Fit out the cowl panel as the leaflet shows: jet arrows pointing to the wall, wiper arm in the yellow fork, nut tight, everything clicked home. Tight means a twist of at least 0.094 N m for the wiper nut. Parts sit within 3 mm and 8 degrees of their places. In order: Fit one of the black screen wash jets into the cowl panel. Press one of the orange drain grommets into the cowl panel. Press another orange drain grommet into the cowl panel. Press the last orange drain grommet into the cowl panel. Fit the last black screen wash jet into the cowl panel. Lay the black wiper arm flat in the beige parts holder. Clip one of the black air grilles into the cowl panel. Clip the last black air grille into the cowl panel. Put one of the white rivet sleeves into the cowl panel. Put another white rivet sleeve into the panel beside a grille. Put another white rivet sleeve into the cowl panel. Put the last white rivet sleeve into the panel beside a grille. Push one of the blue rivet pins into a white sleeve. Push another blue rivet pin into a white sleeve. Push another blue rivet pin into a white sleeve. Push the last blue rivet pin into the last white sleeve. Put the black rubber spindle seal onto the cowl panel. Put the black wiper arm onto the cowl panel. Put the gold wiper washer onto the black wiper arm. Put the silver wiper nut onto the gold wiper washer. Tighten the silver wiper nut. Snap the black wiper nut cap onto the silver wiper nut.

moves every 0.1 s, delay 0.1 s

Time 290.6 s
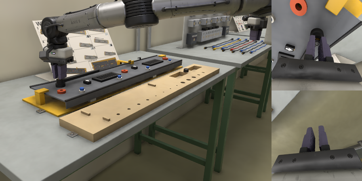C520 R659549589500600500590500544013e740507586 L430570477500600500415500553012e503507443

L500500500500556500500
L500500500500556500500
L500500501500555500500
L500500501500555500500e499498502
L500500501500556500500
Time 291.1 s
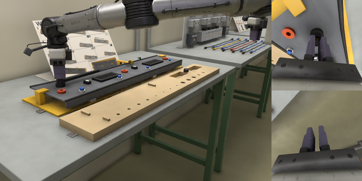C520 R659549589500600500590500544013e740507586 L430570477500600500499500600012e503508443

L500500501500556500500
L500500501500556500500
L500500501500556500500
L500500501500556500500
L500500501500556500500
